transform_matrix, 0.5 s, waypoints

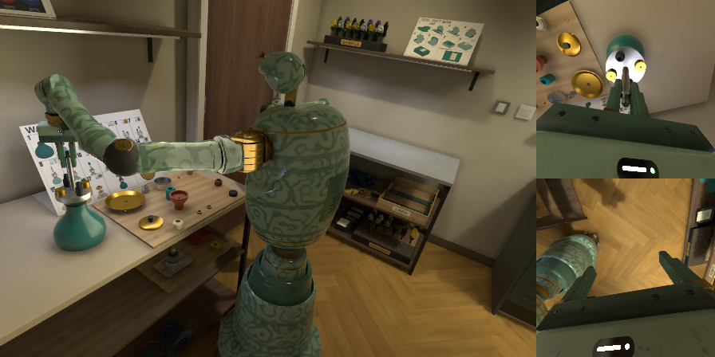R 192 -568 175, 0 0 -100, 0 -100 0, 110. L 523 511 278, 0 0 -100, 53 85 0, 15. Base. Camera -384 918 716, 44 -78 -44, -83 -54 13
right matrix: 1.000 0.000 -0.001 0.192 0.000 -1.000 0.000 -0.568 -0.001 0.000 -1.000 0.175; gripper: 0.110
left matrix: -0.847 0.532 -0.001 0.523 0.532 0.847 0.000 0.511 0.001 -0.001 -1.000 0.278; gripper: 0.015
base: 0.000 0.000 0.000

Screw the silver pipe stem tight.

right matrix: 1.000 0.000 0.000 0.192 0.000 -1.000 0.000 -0.568 0.000 0.000 -1.000 0.175
left matrix: -0.870 0.492 0.006 0.524 0.492 0.870 0.003 0.511 -0.003 0.005 -1.000 0.280; gripper: 0.028
